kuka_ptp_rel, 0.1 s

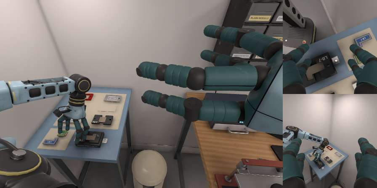R joints 71 20 -33 139 66 -66 119, 296 86 499, 25 96 -10, 96 -25 10, 112, tips 19 -66 131, 19 66 131, -19 66 131, -19 -66 131. L joints 43 94 -62 103 97 -101 -76, 261 479 76, -51 -5 -86, -9 100 -1, 82, tips 19 48 131, 19 -50 131, -19 -51 131, -19 49 131. Torso joints 673. Base. Camera 125 47 582, 65 41 -64, 53 -85 0

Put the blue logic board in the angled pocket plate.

R: PTP_REL {A1 -0.15, A2 0.08, A3 0.01, A4 0.11, A5 -0.03, A6 0.05, A7 -0.03}
L: PTP_REL {A1 0.73, A2 4.95, A3 -3.90, A4 3.88, A5 -5.65, A6 5.54, A7 -10.73}
L: GRIP(60.5)
L: SET_thumb({thumb_x 0.0, thumb_y -6.9, thumb_z -6.3})
L: SET_index({index_x 0.0, index_y 3.1, index_z -6.2})
L: SET_middle({middle_x 0.0, middle_y 4.1, middle_z -6.2})
L: SET_ring({ring_x 0.0, ring_y -4.2, ring_z -5.2})
